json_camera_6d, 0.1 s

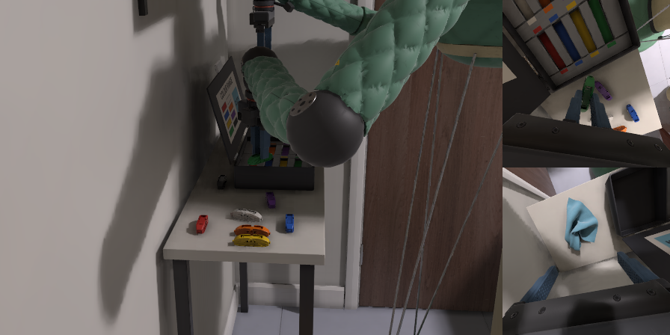R 43 -378 1947, 2 94 35, -21 35 -91, 110. L 22 -37 1462, 1 93 36, 67 26 -70, 17. Base. Camera 593, -2 -93 -35
{"right": {"position": [0.043, -0.378, 1.947], "rotation": [0.978, 0.055, -0.201, -0.207, 0.349, -0.914], "gripper": 0.110}, "left": {"position": [0.022, -0.037, 1.462], "rotation": [0.742, -0.248, 0.623, 0.670, 0.259, -0.695], "gripper": 0.017}, "base": [0.000, 0.000, 0.000]}

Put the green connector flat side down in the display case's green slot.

{"right": {"position": [0.043, -0.378, 1.947], "rotation": [0.978, 0.056, -0.201, -0.208, 0.350, -0.914], "gripper": 0.110}, "left": {"position": [0.053, -0.045, 1.480], "rotation": [0.614, -0.288, 0.735, 0.789, 0.210, -0.577], "gripper": 0.000}, "base": [0.000, 0.000, 0.000]}
